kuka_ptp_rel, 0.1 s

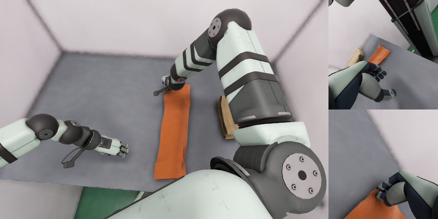R joints 107 20 17 94 17 25 -9, 559 -256 839, 0 -1 -100, 98 -19 0, 0, tips 12 30 104, 18 41 105, 4 41 105, -11 38 102. L joints 82 40 79 113 52 -15 -138, 334 69 890, 1 0 -100, 52 86 0, 40, tips 13 -13 104, 18 -66 105, 3 -65 105, -10 -66 102. Torso joints 793. Base. Head -26 60. Camera 115 -29 1509, 44 -22 -87, -44 -90 0

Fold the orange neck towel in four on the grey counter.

R: PTP_REL {A1 0.15, A2 0.20, A3 0.01, A4 0.57, A5 0.19, A6 1.72, A7 0.66}
L: GRIP(40.1)
